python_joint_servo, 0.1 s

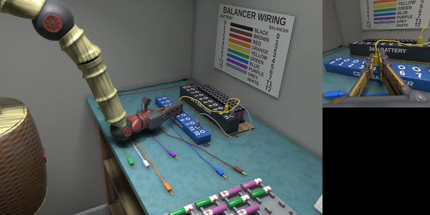R joints 8 22 92 48 155 73 6, 735 13 58, 96 27 -3, 27 -96 2, 10. Torso joints 299. Base. Camera 239 -877 576, 38 80 -45, 90 -43 0
arm.servo_j([0.142, 0.386, 1.601, 0.844, 2.705, 1.268, 0.111])
arm.gripper.move(0.010)
torso.move(0.299)
base.move(0.000, 0.000, 0.000)

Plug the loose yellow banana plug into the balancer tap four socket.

arm.servo_j([0.142, 0.382, 1.602, 0.846, 2.704, 1.269, 0.112])
arm.gripper.move(0.025)
